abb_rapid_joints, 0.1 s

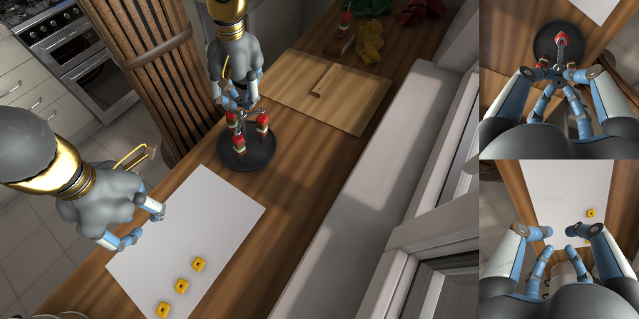R joints 70 67 -100 102 65 -86 78, 624 -408 190, 0 0 -100, 73 -68 0, 42, tips 0 -31 179, 30 0 179, 0 31 179, -31 0 179. L joints 25 50 -86 108 52 -104 161, 544 -36 214, 0 0 -100, -8 -100 0, 27, tips 0 24 178, 23 0 178, 0 -22 178, -23 0 178. Torso joints 528. Camera 904 -294 637, -44 26 -86, 66 74 -11
T_ROB_R: MoveAbsJ [69.7,66.9,-99.7,101.5,65.3,-85.5,77.8], vmax, fine, tool0;
T_ROB_R: g_MoveTo 41.6;
T_ROB_R: Set_thumb [0.0,-30.5,178.9];
T_ROB_R: Set_index [30.3,-0.4,178.9];
T_ROB_R: Set_middle [-0.1,30.7,179.1];
T_ROB_R: Set_ring [-30.8,-0.1,178.8];
T_ROB_L: MoveAbsJ [25.5,49.8,-85.8,108.0,51.7,-104.4,161.3], vmax, fine, tool0;
T_ROB_L: g_MoveTo 26.8;
T_ROB_L: Set_thumb [0.0,24.3,177.8];
T_ROB_L: Set_index [22.8,0.2,178.1];
T_ROB_L: Set_middle [0.1,-22.1,177.8];
T_ROB_L: Set_ring [-23.2,0.4,178.0];
Set_torso [527.8];

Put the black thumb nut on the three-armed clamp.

T_ROB_R: Set_thumb [0.0,-30.7,178.9];
T_ROB_R: Set_index [30.2,-0.4,178.5];
T_ROB_R: Set_middle [-0.1,30.6,179.1];
T_ROB_R: Set_ring [-30.9,-0.1,178.8];
T_ROB_L: MoveAbsJ [24.7,49.9,-85.5,107.0,51.6,-104.0,161.1], vmax, fine, tool0;
T_ROB_L: g_MoveTo 12.0;
T_ROB_L: Set_thumb [0.0,18.5,174.9];
T_ROB_L: Set_index [12.8,0.9,173.0];
T_ROB_L: Set_middle [0.1,-13.3,173.8];
T_ROB_L: Set_ring [-12.4,1.2,172.3];
